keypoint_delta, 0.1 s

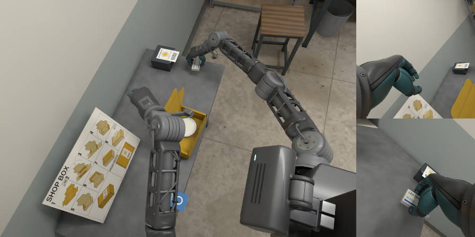R 14 1103 881, 0 100 0, -98 0 21, 37, tips 16 22 124, 21 73 125, 4 74 125, -13 74 122. L -165 706 415, -26 90 36, 51 44 -74, 22, tips 15 -28 124, 21 -65 125, 4 -65 125, -12 -65 121. Base. Camera 1973, -7 89 45, 100 8 0

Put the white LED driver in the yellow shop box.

R512457497485500502513500496t501519495i500488497m500495499r500497499 L500500500498498503502502497t500500500m500499499r500499500 B500500500
